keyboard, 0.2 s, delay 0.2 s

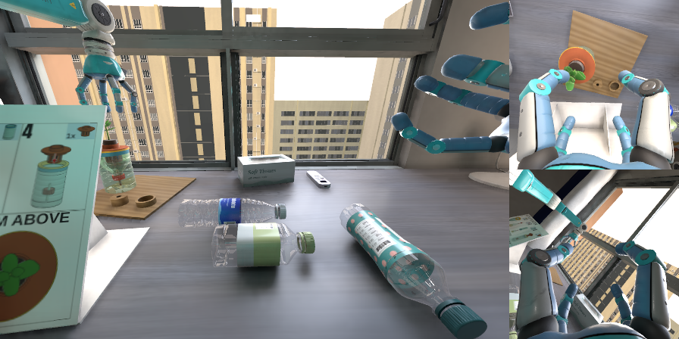R 189 -35 193, -77 -42 48, 53 -1 85, 79, tips 0 -46 123, 46 0 123, 0 46 123, -46 0 123. L -407 -16 519, -2 100 0, 61 1 79, 90, tips 0 52 123, 52 0 123, 0 -52 123, -52 0 123. Base. Head 32 18. Camera 252, 0 31 95, 100 0 0

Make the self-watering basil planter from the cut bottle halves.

L> d13 s5
